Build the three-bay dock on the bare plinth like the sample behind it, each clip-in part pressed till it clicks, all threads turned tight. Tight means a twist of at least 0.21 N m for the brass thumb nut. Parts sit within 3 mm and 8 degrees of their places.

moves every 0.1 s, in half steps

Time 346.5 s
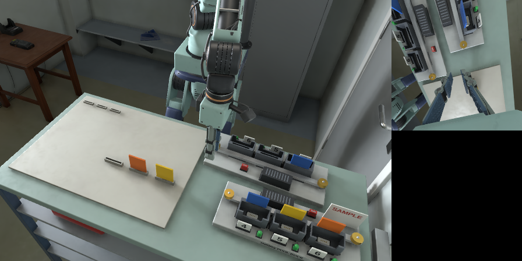C544 R517645380500600499464499407027e527539461

R389506491500498500500
R391512491500498500500
R394524492
R408536492500498500500
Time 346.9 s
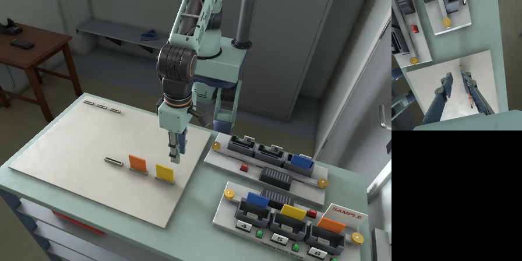C544 R494648378501600500465500406027e517542456

R432548494
R461552496
R487544498
R497530500
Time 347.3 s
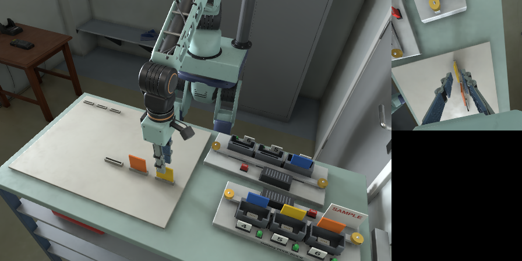C544 R486658377501600500466500406027e512547451

R501514501
hold
hold
hold
hold
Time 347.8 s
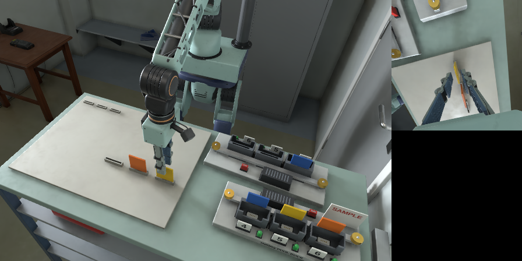C544 R486659378500600499466500406027e512548451

R500506500
R501514499499502501500
R501520499
R500520500
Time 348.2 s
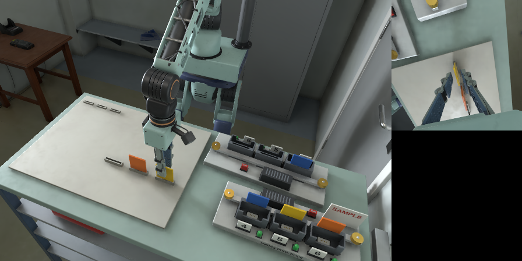C544 R487662377500600499465499406027e512549450

R499516501
R500512500
hold
R500502500
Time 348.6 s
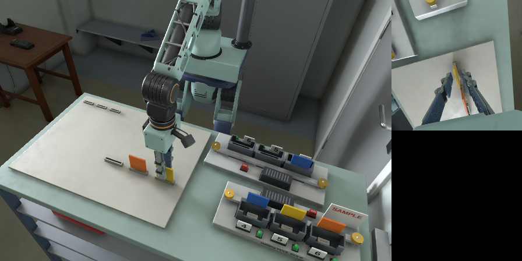C544 R486664377500600499465499406027e512550449

R500500500500500500473
hold
R500500500
hold
